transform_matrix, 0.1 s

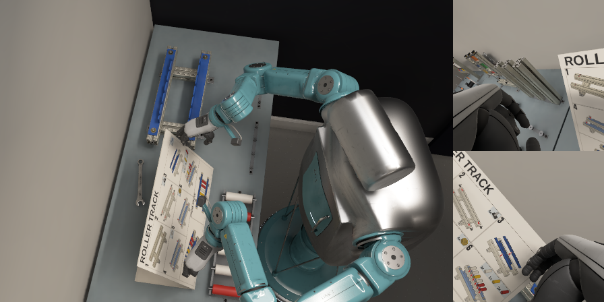R 454 -222 1029, 3 -1 -100, 99 -11 4, 43, tips 15 18 124, 21 75 125, 4 77 125. L 492 147 1049, 0 0 -100, -70 -71 0, 9, tips 18 -30 106, 18 -64 108, 6 -44 74. Base. Camera 510 421 2365, -10 -41 -91, -99 14 4
right matrix: 0.107 0.994 0.034 0.454 0.994 -0.107 -0.012 -0.222 -0.008 0.035 -0.999 1.029; gripper: 0.043; thumb: 0.015 0.018 0.124; index: 0.021 0.075 0.125; middle: 0.004 0.077 0.125
left matrix: 0.710 -0.704 -0.001 0.492 -0.704 -0.710 0.001 0.147 -0.001 0.000 -1.000 1.049; gripper: 0.009; thumb: 0.018 -0.030 0.106; index: 0.018 -0.064 0.108; middle: 0.006 -0.044 0.074
base: 0.000 0.000 0.000

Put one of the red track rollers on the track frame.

right matrix: -0.093 0.995 0.043 0.450 0.996 0.093 0.001 -0.162 -0.003 0.042 -0.999 1.004; gripper: 0.041; index: 0.021 0.073 0.125; middle: 0.004 0.076 0.125
left matrix: 0.710 -0.705 -0.001 0.493 -0.705 -0.710 0.000 0.147 -0.001 0.001 -1.000 1.049; index: 0.017 -0.064 0.107
